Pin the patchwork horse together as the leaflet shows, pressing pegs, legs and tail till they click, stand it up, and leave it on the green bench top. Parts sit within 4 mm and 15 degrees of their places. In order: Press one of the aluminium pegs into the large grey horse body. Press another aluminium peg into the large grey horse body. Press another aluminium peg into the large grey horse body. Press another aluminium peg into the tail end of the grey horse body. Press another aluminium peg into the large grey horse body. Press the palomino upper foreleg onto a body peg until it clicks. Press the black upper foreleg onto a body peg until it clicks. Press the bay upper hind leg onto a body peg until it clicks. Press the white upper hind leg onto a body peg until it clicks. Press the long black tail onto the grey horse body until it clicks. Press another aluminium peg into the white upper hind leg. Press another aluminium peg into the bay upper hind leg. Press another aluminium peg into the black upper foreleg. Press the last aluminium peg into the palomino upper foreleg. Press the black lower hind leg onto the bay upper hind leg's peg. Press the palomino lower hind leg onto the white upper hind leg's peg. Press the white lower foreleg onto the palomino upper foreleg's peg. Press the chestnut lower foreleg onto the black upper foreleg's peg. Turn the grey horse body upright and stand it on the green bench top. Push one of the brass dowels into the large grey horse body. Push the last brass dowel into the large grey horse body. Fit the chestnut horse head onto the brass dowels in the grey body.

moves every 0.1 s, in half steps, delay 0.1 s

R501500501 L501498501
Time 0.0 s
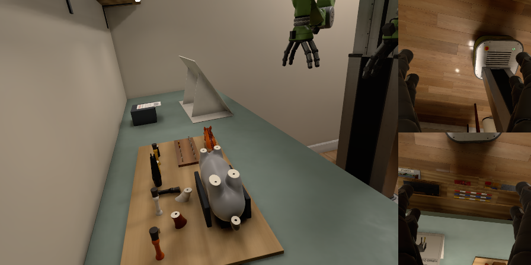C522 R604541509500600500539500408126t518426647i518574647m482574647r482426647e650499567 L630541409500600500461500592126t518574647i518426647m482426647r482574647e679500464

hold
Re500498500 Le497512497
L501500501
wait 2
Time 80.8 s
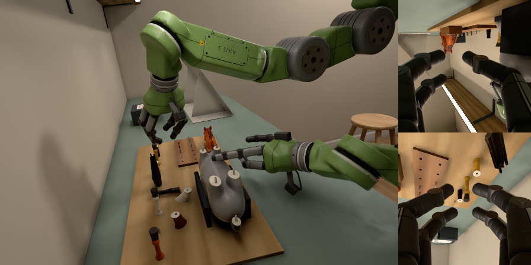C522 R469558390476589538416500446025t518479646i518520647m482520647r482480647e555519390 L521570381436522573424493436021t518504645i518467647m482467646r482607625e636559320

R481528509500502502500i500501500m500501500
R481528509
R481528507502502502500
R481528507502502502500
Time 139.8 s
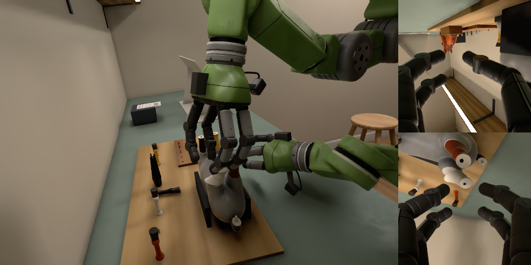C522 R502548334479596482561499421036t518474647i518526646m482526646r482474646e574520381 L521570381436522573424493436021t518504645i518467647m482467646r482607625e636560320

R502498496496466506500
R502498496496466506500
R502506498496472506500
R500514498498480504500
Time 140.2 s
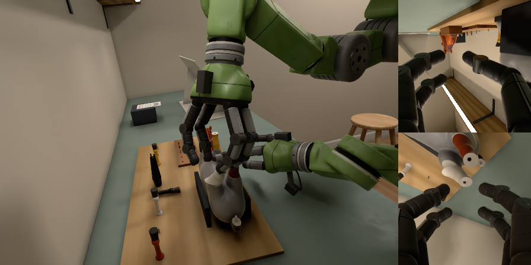C522 R502547333481595474579499439036t518474647i518526646m482526646r482474646e575521384 L521570381436522573424493435021t518504645i518467647m482467646r482607625e636559320

R500522500500490502500
R500526500
R500520500
R500512500
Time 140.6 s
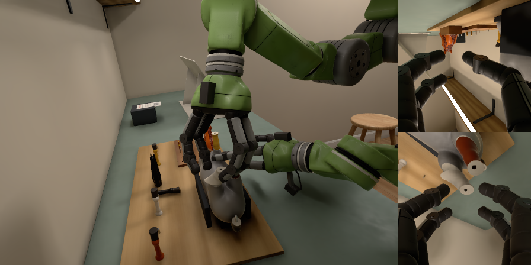C522 R503552333481594472583500444036t518474647i518526646m482526646r482474646e576523385 L521570381436522573424493435021t518504645i518467647m482467646r482607625e636559320

R500506500
hold
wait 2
Rt500505500i500496500m500495500r500505500
hold
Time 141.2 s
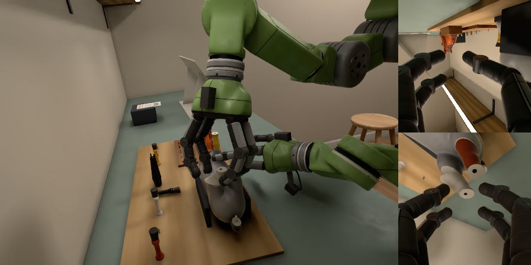C522 R503553333481594472583500444036t518474647i518526646m482526646r482474646e576524385 L521570381436522573424493435021t518504645i518467647m482467646r482607625e636559320

Rt500505500i500496500
Rt500505500i500496500m500495500r500505500
Rt500505500i500496500m500496500r500504500
Rt500500499i500496500m500496500r500504500
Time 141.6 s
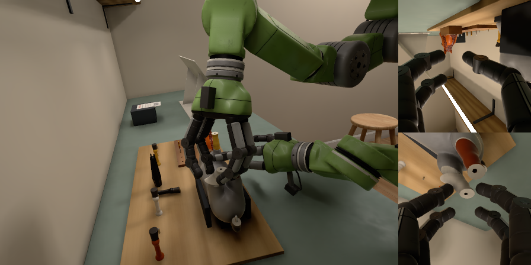C522 R502553333481594472583500444027t518479647i518522646m482521646r482479646e576524385 L521570381436522573424493435021t518504645i518467647m482467646r482607625e636559320

R500500500t500499499i500496500m500495500r500505500
Ri500496500
Ri500496500m500495500r500504500
Ri500501500m500495500r500505500
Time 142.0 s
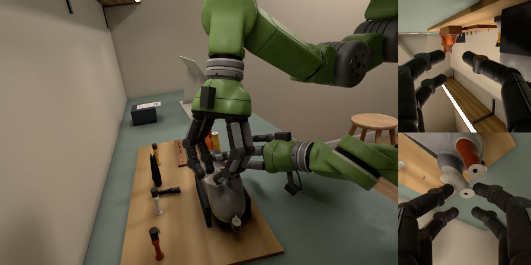C522 R502553333481594472583500444023t518479646i518518646m482516646r482484646e576524385 L521570381436522573424493435021t518504645i518467647m482467646r482607625e636559320

Ri500501500m500495500
Rm500495500r500505500
Rm500495500r500505500
Rm500495500r500505500
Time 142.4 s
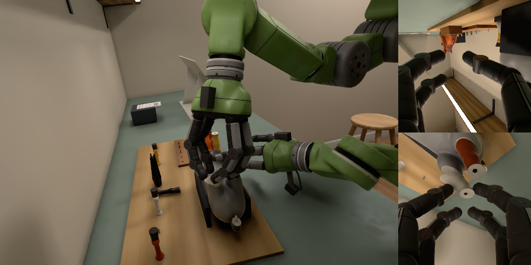C522 R502553333481594472583500444024t518479646i518519647m482511647r482489646e576524385 L521570381436522573424493435021t518504645i518467647m482467646r482607625e636559320

Rt500499500m500495500r500505500
Rt500503499i500494498m500495498r500505498
Rt500512496i500482493m500484491r500516491
Rt500521492i500471486m500474483r500526483
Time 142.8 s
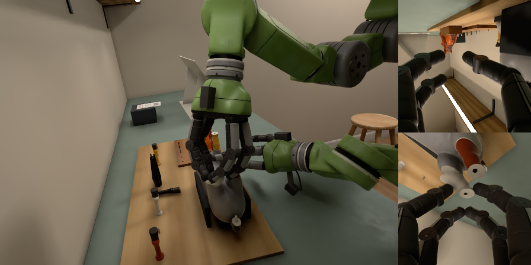C522 R502553333481594472583500444023t518479646i518518646m482507647r482493647e576524385 L521570381436522573424493435021t518504645i518467647m482467646r482607625e636559320

Rt500522490i500470484m500471481r500529481
Ri500471485
R500500500498506500500
R498500500498518500500
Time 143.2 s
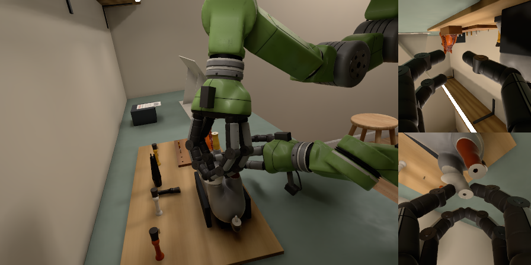C522 R502553333481594472583501444016t518482645i518514645m482505645r482495645e576524385 L521570381436522573424493435021t518504645i518467647m482467646r482607625e636559320

R496500500498526498500
R496500500500530498500
R496500500500532500500
R496500500498530500500
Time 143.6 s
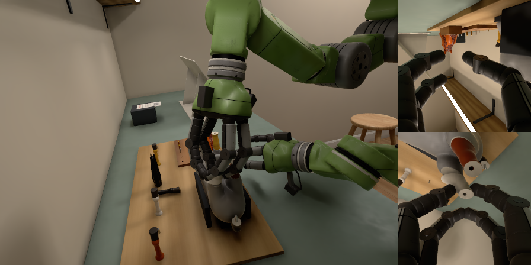C522 R502553333477594475572500431016t518482645i518514645m482505645r482495645e577525385 L521570381436522573424493435021t518504645i518467647m482467646r482607625e636559320

R496500500498530500500
R496500500498530500500
R496500500500530500500
R496500500500530498500
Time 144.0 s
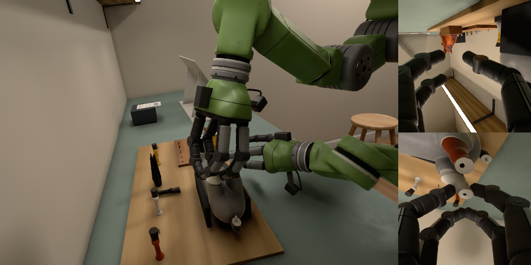C522 R500553333471594480555499416016t518482645i518514645m482505645r482495645e577526383 L521570381436522573424493435021t518504645i518467647m482467646r482607624e636559320

R498502502498530498500
R498500502498530500500
R496500502498530500500
R496502502498530500500
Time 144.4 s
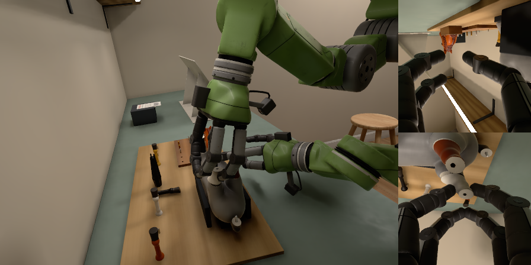C522 R500553334468594487535499406016t518482645i518514645m482505645r482495645e578526381 L521570381436522573424493435021t518504645i518467647m482467646r482607624e636559320

R498500502500524500500
R498500500500512500500
hold
hold
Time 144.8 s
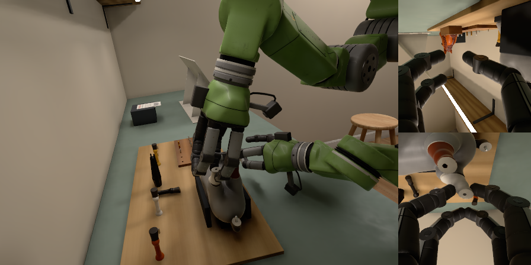C522 R499553334466594492519499402016t518482645i518514645m482505645r482495645e577526380 L521570381436522573424493435021t518504645i518467647m482467646r482607624e636559320

hold
R502502498504512506500
R504502496507522511500
R504502496506518506500
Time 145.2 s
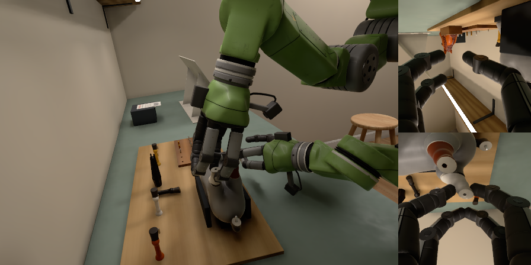C522 R499553334464593495515500401016t518482645i518514645m482505645r482495645e578526379 L521570381436522573424493435021t518504645i518467647m482467646r482607624e636559320

hold
hold
R500500498500500500500t501516494i499479491m500478488r500522488
Rt500506498i500492497m500492496r500508496
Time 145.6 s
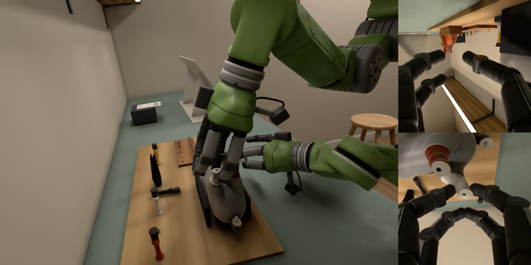C522 R499553334461592500507503400016t518482645i518514645m482505645r482495645e579526378 L521570381436522573424493435021t518504645i518467647m482467646r482608624e636559320

Rt500499500i500501500m500501500r500499500
Rt500499500i500501500m500501500r500499500
Rt500499500i500502500m500501500r500499500
Rt500499500i500502500m500502500r500498500
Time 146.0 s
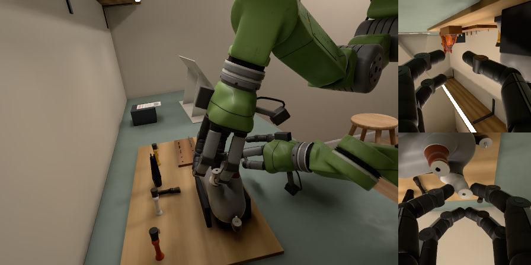C522 R499553334461592500507503400020t518479646i518516646m482507646r482493646e579526378 L521570381436522573424493435021t518504645i518467647m482467646r482608624e636559320

Rt500495500i500505500m500507500r500493500
Rt501489500i500509500m500516500r500484500
Ri500508501m500517501r500483501
Rt501496501
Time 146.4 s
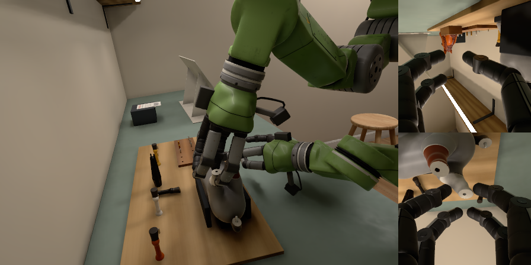C522 R499553334461592500507503400029t518474646i518520646m482513646r482487646e579526378 L521570381436522573424493435021t518504645i518467647m482467646r482608624e636559320

Rt500502501i500503501
Rt500504500m500503500
Rt500504500i500501500
Rr500499500
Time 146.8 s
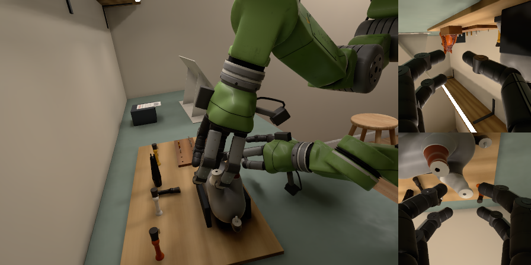C522 R499553334461592500507503400038t518471647i518526647m482525647r482475647e579526378 L521570381436522573424493435021t518504645i518467647m482467646r482608624e636559320

hold
R500496502
R500490502
R500480500
R500472500
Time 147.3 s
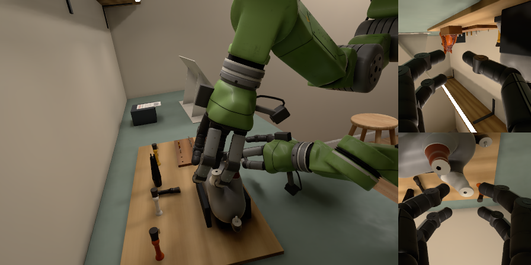C522 R499552334461592500507503400036t519474647i518526647m482526646r482474647e579526378 L521570381436522573424493435021t518504645i518467647m482467646r482608624e636559320

R500476500
R500488500
hold
hold
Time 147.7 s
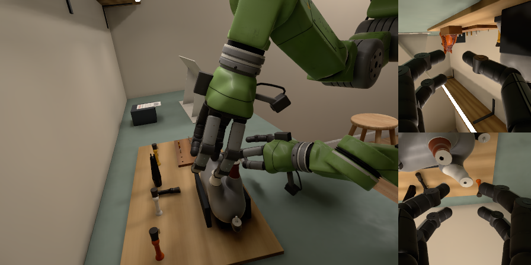C522 R500548334461592500507503400036t519474647i518526647m482526646r482474647e578523377 L521570381436522573424493435021t518504645i518467647m482467646r482608624e636559320

R500500500
hold
Rt500503500i500497500m500498500r500503500
R500502500t500505500i500495500m500495500r500505500
R500504500t500505500i500495500
Rt500505500i500495500m500495500r500505500
Rt500505500i500495500m500495500r500505500
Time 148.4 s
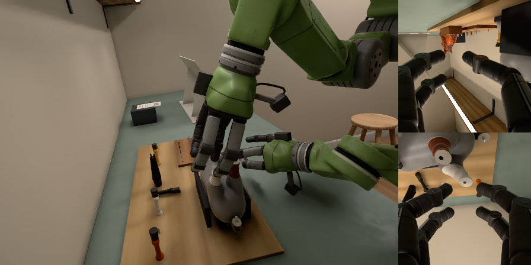C522 R499548334461592500507503400028t519478647i518522647m482523646r482477647e578523377 L521570381436522573424493435021t518504645i518467647m482467646r482608624e636559320

Rt500505500i500495500m500495500r500505500
Rt500505500i500495500m500495500r500505500
Rt500505500i500495500m500495500r500505500
Rt500505500i500495500m500495500r500505500
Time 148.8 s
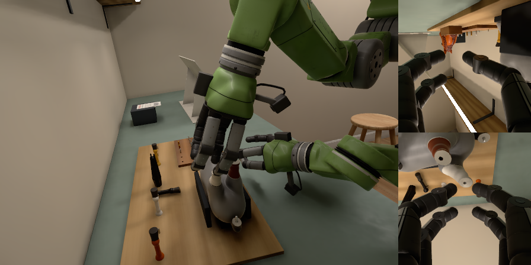C522 R499548334461592500507503400017t519484647i518517647m482517646r482483647e578523377 L521570381436522573424493435021t518504645i518467647m482467646r482608624e636559320

Rt500505500i500495500m500495500r500505500
Rt500505500i500495500m500495500r500505500
Rt500505500i500495500m500495500r500505500
Rt500505500i500495500m500495500r500505500
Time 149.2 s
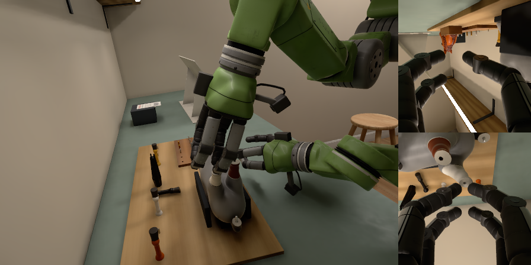C522 R499548334461592500507503400005t519490647i518511647m482512647r482488647e578523377 L521570381436522573424493435021t518504645i518467647m482467646r482608624e636559320

Rt500504500i500494500m500495500r500505500
Rt500503500m500495500r500505500
R498504500t500511495i500483492m500485493r500516493
R500506500t500518490i500474485m500476486r500525486
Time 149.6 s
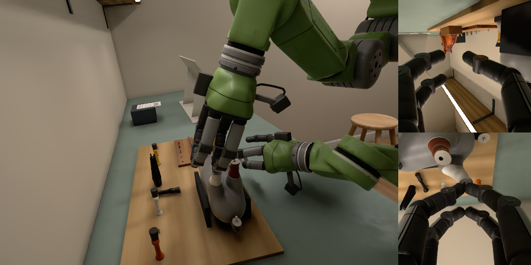C522 R499548334461592500507503400000t519494647i518507648m482507647r482493647e578524377 L521570381436522573424493435021t518504645i518467647m482467646r482608624e636559320

R500510502t500511495i500485492m500487493r500514493
R500516502t500504499i500494498m500496498r500504498
R500520502t500503498i500495498
R502522504t500518489i500473484m500474484r500525484
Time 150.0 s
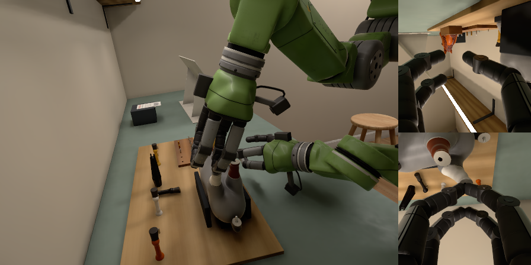C522 R499549334460592500507503400000t518496646i518506647m482506646r482495647e578524377 L521570381436522573424493436021t518504645i518467647m482467646r482608624e636559320

R500522504t500530479i500458468m500460469r500540468
Rt500531478i500460468m500460468r500541467
Rt500529481i500461472m500462472r500538472
Rt500525485i500466478m500467478r500533478
